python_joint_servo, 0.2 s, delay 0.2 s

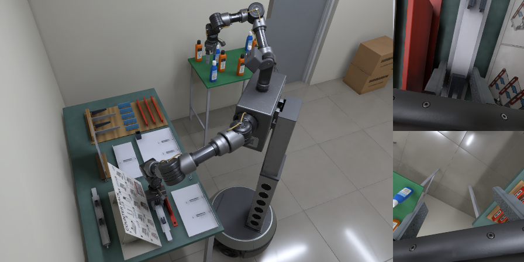R joints -34 137 37 105 -72 34 138, 480 -413 1256, 0 0 -100, 0 100 0, 110. L joints 81 58 -121 89 -63 -7 77, 404 530 866, -15 15 -98, 70 71 1, 38. Torso joints 859. Base. Camera -121 1321 2428, 26 -65 -72, -92 -39 3
right.servo_j([-0.592, 2.389, 0.645, 1.825, -1.260, 0.594, 2.414])
right.gripper.move(0.110)
left.servo_j([1.409, 1.019, -2.111, 1.553, -1.101, -0.130, 1.343])
left.gripper.move(0.038)
torso.move(0.859)
base.move(0.000, 0.000, 0.000)

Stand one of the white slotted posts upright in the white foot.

right.servo_j([-0.589, 2.386, 0.645, 1.828, -1.261, 0.593, 2.414])
left.servo_j([1.449, 1.043, -2.099, 1.597, -1.148, -0.131, 1.364])
left.gripper.move(0.000)
